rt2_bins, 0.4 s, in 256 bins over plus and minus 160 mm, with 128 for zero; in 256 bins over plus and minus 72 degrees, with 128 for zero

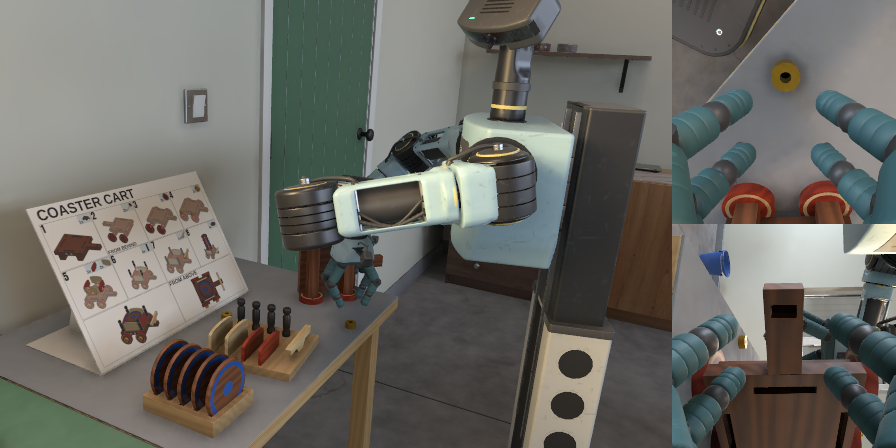R 323 -217 76, -51 86 1, 1 0 100, 50, tips 18 -33 131, 19 33 131, -19 34 131, -19 -33 131. L 316 -8 60, 0 0 -100, 88 47 0, 35, tips 18 26 131, 19 -26 131, -19 -26 131, -19 25 131. Base. Camera 157 1051 533, 17 -94 -28, -98 -20 5

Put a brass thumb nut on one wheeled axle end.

0 120 141 128 128 128 128 140 128 128 128 128 128 128 128 128 128 128 128 128 128 128 128 128 128 128 173 128 128 128 128 128 128 128 128 128 128 128 128 128 128 128
